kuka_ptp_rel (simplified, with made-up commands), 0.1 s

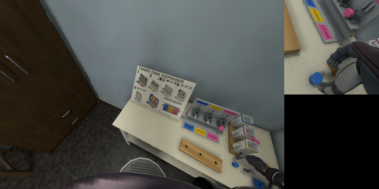R joints 31 86 -110 73 53 32 30, 227 -530 60, 0 0 -100, 98 20 0, 39, tips 13 14 105, 20 65 105, 5 65 105, -8 34 55, -18 33 50. Torso joints 796. Base. Head 7 52. Camera 124 5 730, 61 7 -79, 12 -99 0

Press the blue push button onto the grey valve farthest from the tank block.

PTP_REL {A1 -0.85, A2 -1.84, A3 -0.38, A4 -2.61, A5 0.18, A6 1.60, A7 1.02}
